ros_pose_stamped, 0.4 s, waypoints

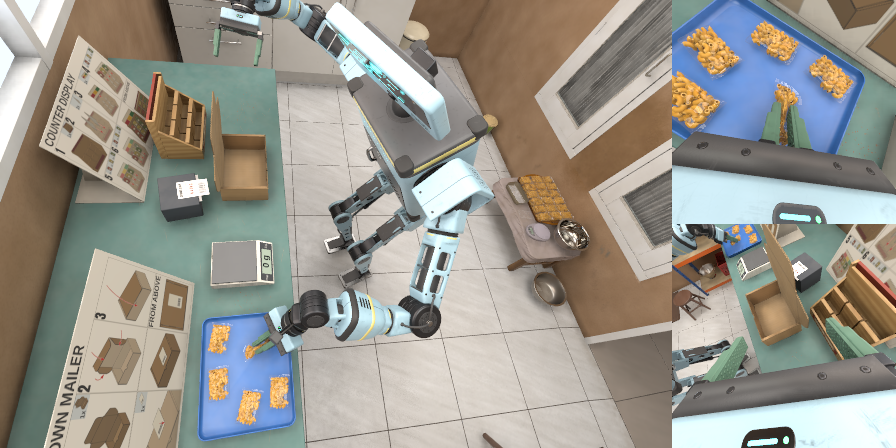R 467 -406 296, 39 66 -64, 86 -50 0, 110. L 654 388 33, 70 6 -71, 9 -100 0, 11. Base. Camera 674 515 987, -34 -37 -87, -90 40 18
right_pose: {position: {x: 0.4671, y: -0.4064, z: 0.2959}, orientation: {x: -0.786, y: -0.452, z: -0.366, w: 0.210}}
right_gripper: {position: 0.1100}
left_pose: {position: {x: 0.6536, y: 0.3881, z: 0.0328}, orientation: {x: -0.923, y: -0.044, z: -0.382, w: 0.016}}
left_gripper: {position: 0.0108}
base: {forward: 0.0000, left: 0.0000, turn_left: 0.000}

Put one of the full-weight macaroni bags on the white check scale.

right_pose: {position: {x: 0.4670, y: -0.4064, z: 0.2962}, orientation: {x: -0.786, y: -0.452, z: -0.366, w: 0.210}}
left_pose: {position: {x: 0.6522, y: 0.3296, z: 0.0831}, orientation: {x: -0.923, y: 0.034, z: -0.382, w: -0.016}}
left_gripper: {position: 0.0078}
base: {forward: 0.0000, left: 0.0002, turn_left: 0.000}
